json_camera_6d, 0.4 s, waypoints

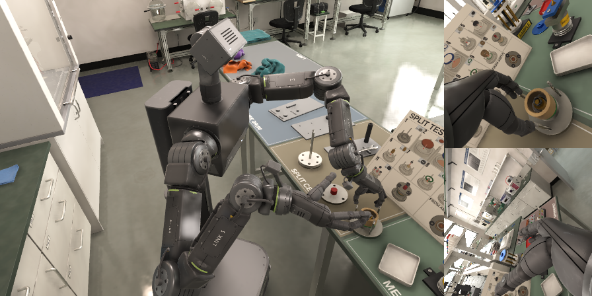R 252 95 577, 91 -34 25, 42 72 -56, 81, tips 13 -10 103, 18 89 104, 3 90 105, -11 90 102, -24 88 86. L 475 178 944, 9 80 60, -98 -4 21, 48, tips 13 -8 105, 20 -69 105, 5 -70 105, -8 -33 55, -18 -33 50. Base. Camera 852, -8 -79 -60
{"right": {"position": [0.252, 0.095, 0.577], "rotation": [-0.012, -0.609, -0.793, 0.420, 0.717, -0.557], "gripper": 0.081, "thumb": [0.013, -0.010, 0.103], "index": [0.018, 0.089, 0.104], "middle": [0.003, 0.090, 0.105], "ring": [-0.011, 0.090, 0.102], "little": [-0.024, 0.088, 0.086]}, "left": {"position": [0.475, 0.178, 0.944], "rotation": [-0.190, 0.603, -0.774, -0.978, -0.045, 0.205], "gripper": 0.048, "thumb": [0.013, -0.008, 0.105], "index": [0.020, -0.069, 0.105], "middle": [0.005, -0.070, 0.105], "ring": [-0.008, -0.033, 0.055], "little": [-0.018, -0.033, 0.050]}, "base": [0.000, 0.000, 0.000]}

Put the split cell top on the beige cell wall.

{"right": {"position": [0.252, 0.095, 0.578], "rotation": [-0.012, -0.610, -0.792, 0.419, 0.716, -0.558], "gripper": 0.081, "thumb": [0.013, -0.010, 0.103], "index": [0.018, 0.089, 0.104], "middle": [0.003, 0.090, 0.105], "ring": [-0.011, 0.090, 0.102], "little": [-0.024, 0.088, 0.086]}, "left": {"position": [0.437, 0.125, 1.023], "rotation": [-0.103, 0.608, -0.788, -0.991, 0.004, 0.133], "gripper": 0.038, "thumb": [0.013, -0.015, 0.105], "index": [0.020, -0.064, 0.105], "middle": [0.005, -0.064, 0.105], "ring": [-0.008, -0.033, 0.055], "little": [-0.018, -0.033, 0.051]}, "base": [0.000, 0.000, 0.000]}
